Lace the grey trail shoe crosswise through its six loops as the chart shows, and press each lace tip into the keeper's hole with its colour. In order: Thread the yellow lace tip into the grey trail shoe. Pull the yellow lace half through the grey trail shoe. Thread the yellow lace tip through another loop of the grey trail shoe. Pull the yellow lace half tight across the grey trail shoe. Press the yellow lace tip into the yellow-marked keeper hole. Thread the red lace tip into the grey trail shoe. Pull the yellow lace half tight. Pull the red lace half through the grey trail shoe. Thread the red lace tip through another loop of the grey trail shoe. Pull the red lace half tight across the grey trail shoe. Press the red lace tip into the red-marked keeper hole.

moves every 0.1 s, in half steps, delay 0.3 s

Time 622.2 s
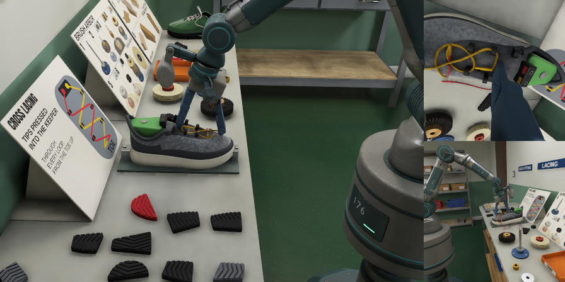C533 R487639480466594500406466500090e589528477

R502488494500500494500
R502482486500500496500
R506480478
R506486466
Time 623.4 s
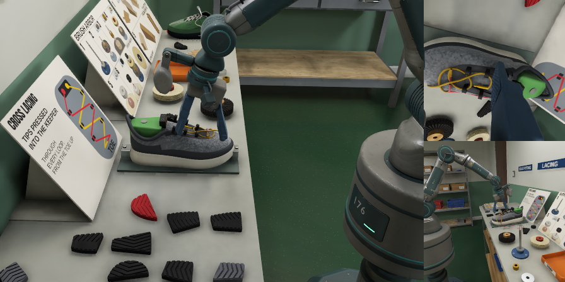C533 R487639470469595500405469500090e589528473

R502498504
R504500506
R506500506
R508500508
R506498510
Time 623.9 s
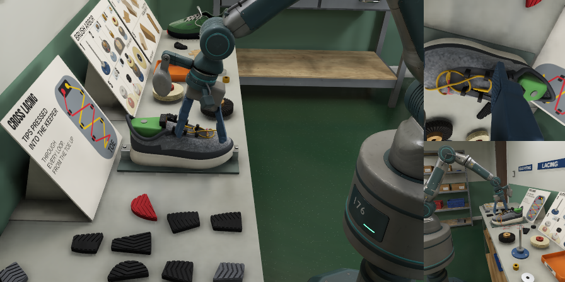C533 R487640470470595500405470500090e588528472

R504498512
R504496512
R504496512
R504496510
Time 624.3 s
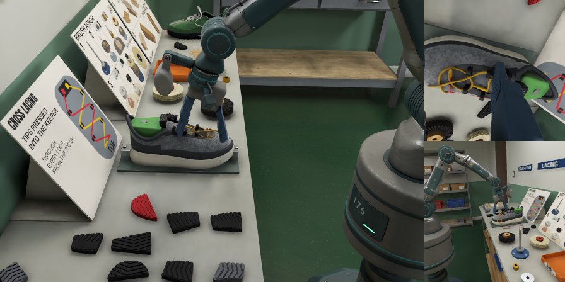C533 R488640471469595500405469500090e588528473

R504496510
hold
hold
hold
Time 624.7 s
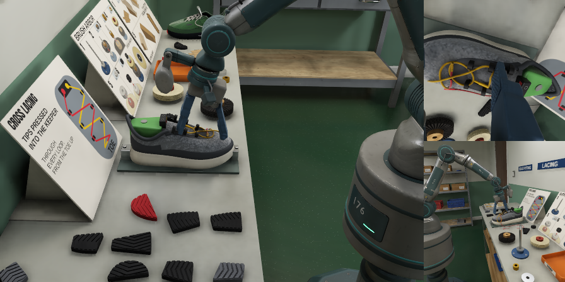C533 R488640474469595500405469500090e589528474

hold
hold
hold
R504496504
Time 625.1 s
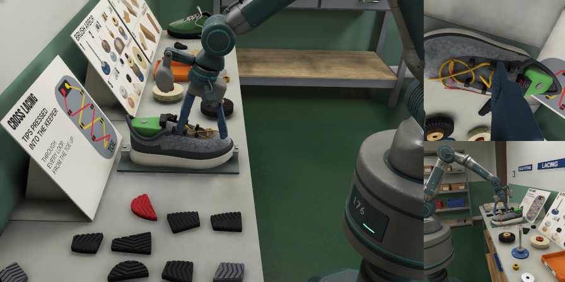C533 R488639475469595500405469500090e589528474

R504496508
R504496510
R504496510
R504496508
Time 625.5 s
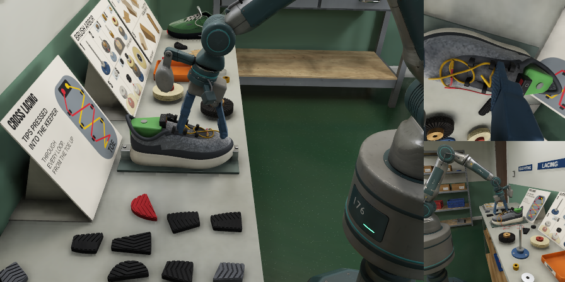C533 R488639475469595500405469500090e589527474

R504496508
hold
hold
hold
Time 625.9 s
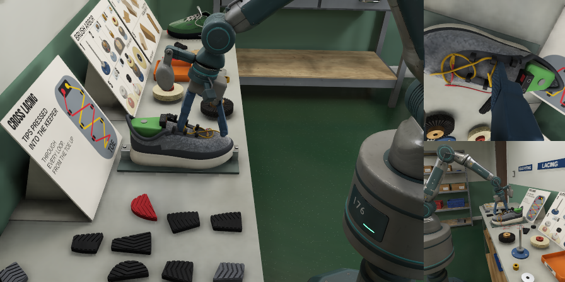C533 R488639477469595500405469500090e589527475

hold
R500498500
R496498502
R496498504500500504500
R496498506500500510500
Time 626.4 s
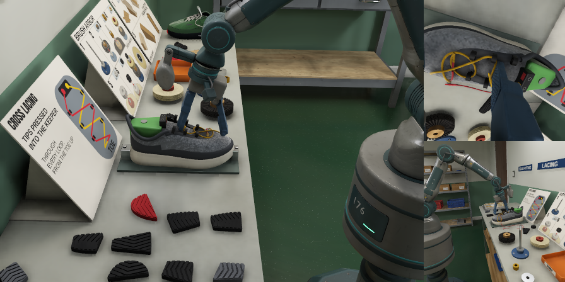C533 R488639477469595500405469500090e589527475

R498498510
R500498510502500504500
R500498510
R504498510
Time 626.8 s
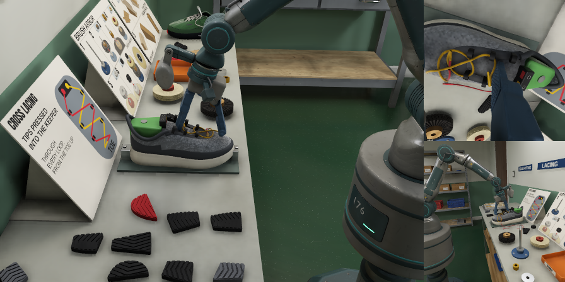C533 R487639478467594500406467500090e589527476

R504500512
R506498512
R504498512
R504498512500500500500
